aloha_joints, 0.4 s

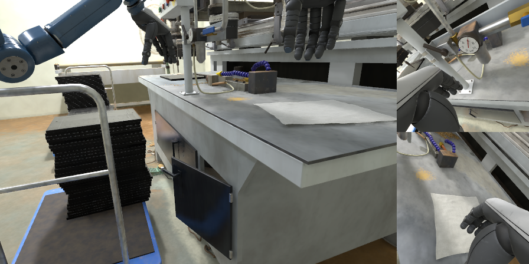R joints 47 61 -51 119 -128 79 -127, 663 -307 988, -15 6 -99, 99 -1 -15, 94, tips 21 8 177, 30 124 178, 6 124 178, -18 125 173, -39 130 154. L joints 31 23 -18 104 20 -91 22, 793 255 971, 0 0 -100, -100 0 0, 136, tips 21 15 175, 30 -148 177, 6 -149 178, -18 -150 173, -40 -147 146. Torso joints 452. Camera 35 -461 978, 78 55 -30, 57 -82 -4
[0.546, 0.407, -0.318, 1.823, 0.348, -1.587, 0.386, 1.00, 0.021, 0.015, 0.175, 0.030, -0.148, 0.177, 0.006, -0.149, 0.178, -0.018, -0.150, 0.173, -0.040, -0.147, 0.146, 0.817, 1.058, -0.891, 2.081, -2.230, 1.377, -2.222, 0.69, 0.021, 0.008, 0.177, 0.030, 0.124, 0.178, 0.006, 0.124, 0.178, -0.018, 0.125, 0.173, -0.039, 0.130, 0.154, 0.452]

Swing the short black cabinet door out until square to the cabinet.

[0.546, 0.407, -0.318, 1.824, 0.348, -1.587, 0.386, 1.00, 0.021, 0.015, 0.175, 0.030, -0.148, 0.177, 0.006, -0.149, 0.178, -0.018, -0.150, 0.173, -0.040, -0.147, 0.146, 0.820, 0.904, -0.964, 2.111, -2.274, 1.510, -2.070, 0.54, 0.021, 0.017, 0.177, 0.030, 0.115, 0.178, 0.006, 0.117, 0.178, -0.018, 0.113, 0.173, -0.039, 0.116, 0.155, 0.452]
